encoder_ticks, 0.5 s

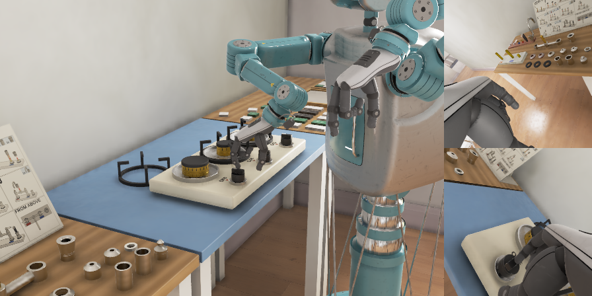R joints 99 2 -103 109 56 -103 131, 435 16 99, 4 0 -100, 91 -40 4, 26, tips 15 17 124, 15 74 124, 6 43 75. L joints 34 139 -27 115 122 -43 17, 387 488 344, 0 0 -100, -97 -24 0, 48, tips 15 -3 124, 15 -90 126, 6 -43 74. Torso joints 263. Base. Camera 858 1334 628, -24 -91 -33, -97 26 -2
3174,2071,871,3284,2680,876,3540,26,15,17,124,15,74,124,6,43,75,2440,3632,1743,3356,3440,1555,2245,48,15,-3,124,15,-90,126,6,-43,74,263,0,0,2048

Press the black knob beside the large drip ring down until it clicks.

3174,2080,885,3286,2703,883,3522,29,15,17,124,15,79,127,6,43,75,2441,3632,1745,3354,3442,1552,2243,49,15,-3,124,15,-90,126,6,-44,74,262,0,0,2048
